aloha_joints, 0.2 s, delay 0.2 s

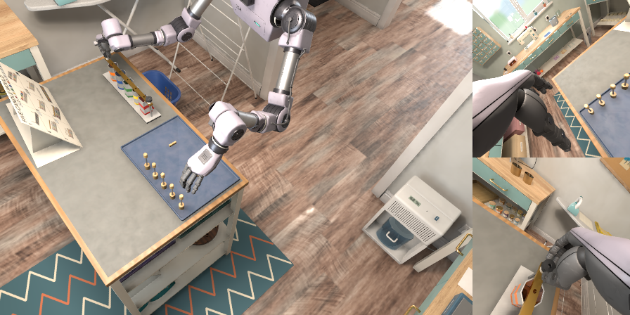R joints 27 12 73 -25 -94 79, 538 -470 135, 0 1 -100, 6 -100 -1, 23, tips 15 27 124, 22 66 125, 5 65 125, -12 42 56, -28 40 51. L joints 32 28 98 27 -92 4, 592 425 292, 0 0 -100, -100 0 0, 96, tips 15 12 123, 26 -105 124, 5 -106 125, -16 -106 122, -40 -102 103. Torso joints 784. Base. Camera 930 944 1292, -40 -42 -82, -80 59 9
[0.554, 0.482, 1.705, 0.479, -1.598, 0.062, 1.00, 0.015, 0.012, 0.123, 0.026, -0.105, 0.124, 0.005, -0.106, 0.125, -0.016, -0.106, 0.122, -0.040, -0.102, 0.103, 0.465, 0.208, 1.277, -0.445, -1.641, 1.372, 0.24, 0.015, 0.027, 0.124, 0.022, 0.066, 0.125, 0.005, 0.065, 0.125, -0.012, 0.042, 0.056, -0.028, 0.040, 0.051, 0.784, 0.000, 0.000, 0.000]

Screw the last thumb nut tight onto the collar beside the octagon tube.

[0.556, 0.483, 1.704, 0.481, -1.598, 0.062, 1.00, 0.015, 0.012, 0.123, 0.026, -0.105, 0.124, 0.005, -0.106, 0.125, -0.016, -0.106, 0.122, -0.040, -0.102, 0.103, 0.809, 0.182, 0.699, -0.408, -1.895, 2.132, 0.09, 0.017, 0.039, 0.121, 0.021, 0.061, 0.124, 0.005, 0.059, 0.123, -0.012, 0.043, 0.056, -0.027, 0.039, 0.051, 0.784, 0.000, 0.000, 0.000]
